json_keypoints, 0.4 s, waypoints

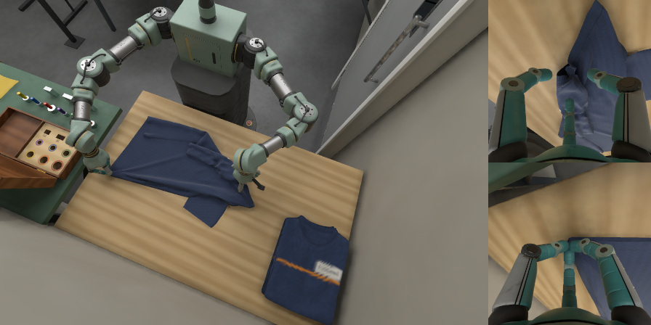R 712 -242 821, 26 2 -97, -69 71 -17, 2, tips 0 -10 144, 8 4 143, -8 3 143. L 528 360 884, 0 0 -100, 100 9 0, 62, tips 0 39 147, 34 -20 146, -34 -20 146. Base. Camera 774 414 1822, -32 -8 -94, -36 93 4
{"right": {"points": [681.4, -245.3, 937.3, 720.0, -250.3, 823.3, 704.8, -234.5, 819.6], "thumb": [0.0, -10.3, 144.1], "index": [7.7, 3.8, 143.4], "middle": [-7.7, 3.4, 143.3]}, "left": {"points": [528.2, 359.8, 1003.7, 569.4, 363.3, 883.8, 487.5, 356.0, 883.6], "thumb": [0.0, 39.5, 146.7], "index": [33.7, -19.6, 146.1], "middle": [-33.6, -19.6, 146.2]}, "base": [0.0, 0.0, 0.000]}

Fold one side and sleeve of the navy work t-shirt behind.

{"right": {"points": [681.5, -245.1, 937.3, 719.4, -249.4, 823.1, 705.7, -235.2, 819.8], "thumb": [0.0, -4.5, 141.0], "index": [-0.1, 0.0, 139.2], "middle": [0.3, -0.3, 138.9]}, "left": {"points": [534.3, 362.5, 969.0, 569.0, 365.4, 849.1, 500.4, 359.3, 848.9], "thumb": [0.0, 31.9, 146.2], "index": [27.4, -15.4, 146.1], "middle": [-27.5, -15.9, 145.9]}, "base": [-0.1, 0.0, 0.000]}
